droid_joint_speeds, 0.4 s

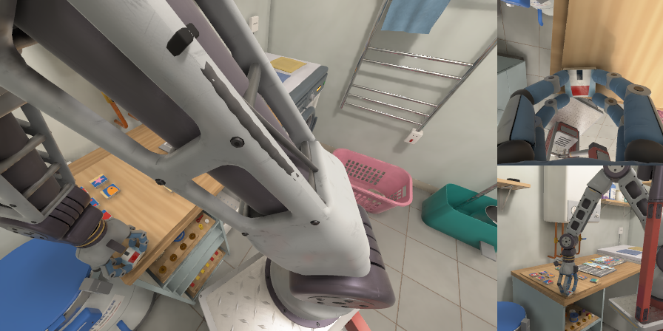R joints -51 29 125 -1 26 105, 575 341 833, 0 0 -100, 59 -81 1, 29, tips 18 -21 147, 18 24 147, -18 25 147, -18 -24 147. Torso joints 376. Base. Camera 290 148 1345, 56 -35 -75, -53 -85 0

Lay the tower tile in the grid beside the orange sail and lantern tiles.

[0.00, -0.05, 0.00, 0.00, 0.05, 0.00, 0.89, 0.000, 0.023, -0.011, 0.000, -0.041, -0.015, 0.000, -0.050, -0.016, 0.000, 0.037, -0.015, 0.000, 0.000, 0.000, 0.000]
